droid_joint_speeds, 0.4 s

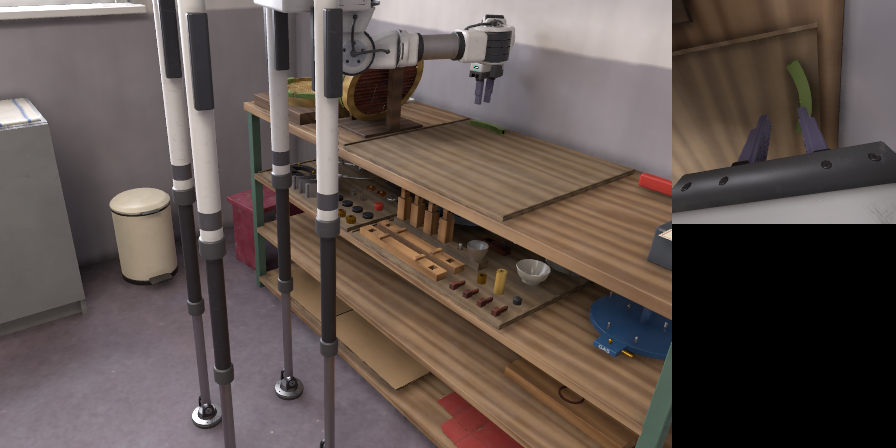R joints 17 91 -90 74 -89 91 -48, 821 206 928, -1 0 -100, 97 25 -1, 36. Torso joints 665. Base. Camera -371 -1238 1365, 38 81 -44, 91 -42 2

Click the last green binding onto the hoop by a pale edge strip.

[-0.10, -0.10, -0.07, -0.15, -0.06, -0.10, -0.05, 0.68, 0.000, 0.000, 0.000, 0.000]
